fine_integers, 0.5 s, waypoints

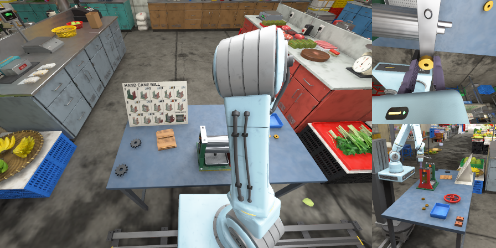R 401 -87 247, 0 0 -100, 35 -94 1, 31. Base. Head 0 49. Camera 18 184 779, 65 0 -76, 0 -100 0
40119,-8688,24689,30869,5557,61,3100,0,0,0,-19,8603

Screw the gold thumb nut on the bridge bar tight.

40128,-8907,24689,30888,5486,48,3711,-6,-4,-2,-25,8603
